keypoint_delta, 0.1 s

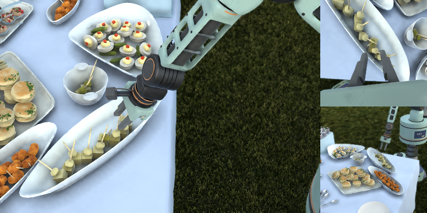R -85 998 933, -48 87 14, -32 -32 89, 28. Camera 1866, 2 71 70, 100 -2 0

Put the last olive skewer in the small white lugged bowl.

R501507498500501500501501501
